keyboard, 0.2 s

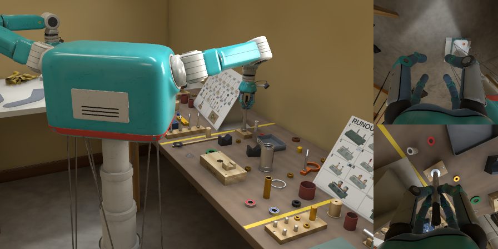R 302 614 1759, -1 100 0, -74 -1 -67, 11, tips 0 -12 123, 13 0 123, 0 12 123, -12 0 123. L -585 445 1714, 0 100 1, 80 -1 60, 50, tips 0 32 123, 32 0 123, 0 -31 123, -32 0 123. Base. Camera 771, 1 38 93, 100 -3 0

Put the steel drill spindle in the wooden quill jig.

R> r5 x11
